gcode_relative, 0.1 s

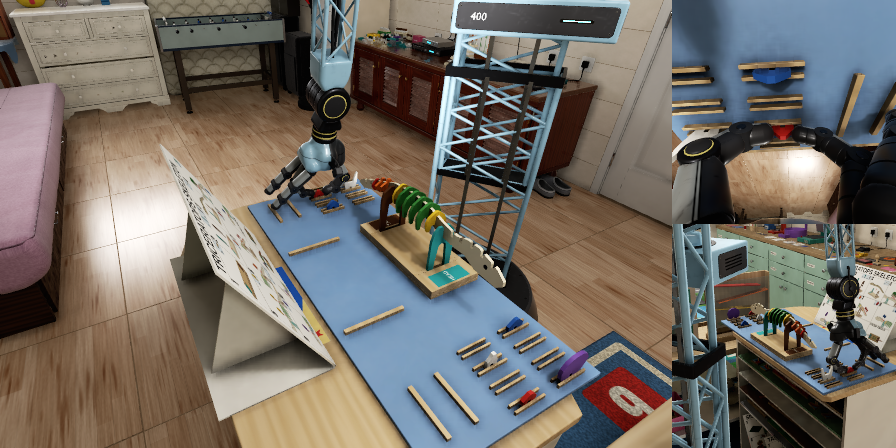R 442 -351 808, -10 -18 -98, 76 -64 4, 21, tips 0 -25 159, 30 125 157, 0 19 161, -30 125 157. Base. Camera 1263 129 1348, -74 -38 -56, -46 89 -1

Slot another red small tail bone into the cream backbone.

G91 G1 X0.0 Y0.0 Z0.0 A0.0 B0.0 C0.0 S5.9
M100 (thumb) 0.0 1.1 -0.8
M100 (index) 0.0 -4.0 3.0
M100 (middle) 0.0 -2.0 -0.7
M100 (ring) 0.0 -4.0 3.0
